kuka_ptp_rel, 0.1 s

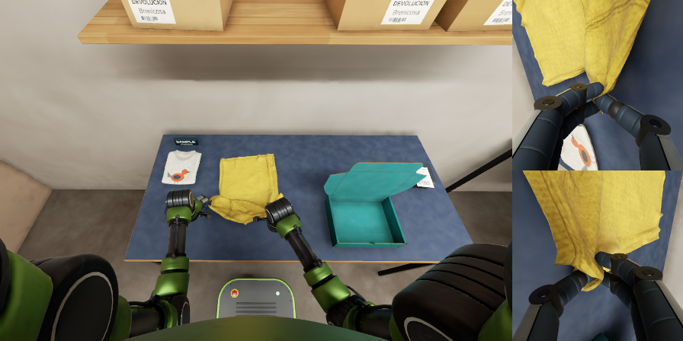R joints -28 -10 100 0 -90 23, 447 -66 100, 64 6 -76, 76 6 64, 0, tips 0 -7 147, 12 6 148, -12 4 148. L joints 7 -9 97 0 -88 -32, 482 223 87, 58 -27 -77, -69 33 -64, 0, tips 0 6 143, 12 -2 146, -12 -3 146. Torso joints 789. Base. Head 0 58. Camera 101 1 980, 53 0 -85, 0 -100 0

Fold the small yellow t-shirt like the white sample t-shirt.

R: PTP_REL {A1 -0.40, A2 -0.16, A3 -0.38, A4 -0.19, A5 -0.03, A6 0.05}
L: PTP_REL {A1 -0.33, A2 -0.13, A3 -0.01, A4 -0.60, A5 -0.71, A6 0.36}
